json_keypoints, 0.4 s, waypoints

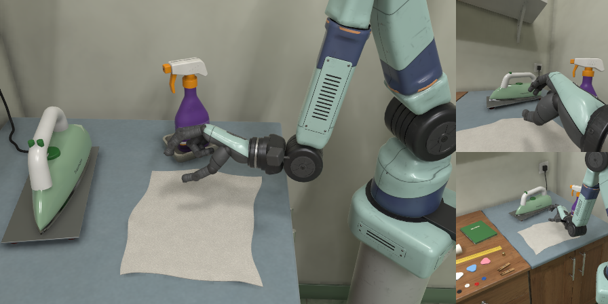R 302 393 105, 43 74 -51, 75 2 66, 44, tips 15 18 124, 23 76 126, 6 76 125, -10 40 66, -21 39 60. Camera -288 812 635, 60 -56 -57, -68 -73 0
{"arm": {"points": [249.7, 304.0, 166.3, 277.8, 392.3, 83.7, 325.6, 393.4, 125.5], "thumb": [14.6, 17.7, 124.0], "index": [23.3, 76.4, 125.6], "middle": [6.0, 76.2, 125.0], "ring": [-9.8, 40.2, 66.3], "little": [-21.4, 39.3, 59.8]}}

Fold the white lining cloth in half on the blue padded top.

{"arm": {"points": [249.5, 387.3, 177.0, 251.7, 440.6, 64.9, 296.4, 471.6, 98.8], "thumb": [14.5, 17.9, 124.1], "index": [23.2, 76.6, 125.6], "middle": [6.0, 76.4, 125.0], "ring": [-9.8, 40.3, 66.4], "little": [-21.2, 39.3, 59.8]}}
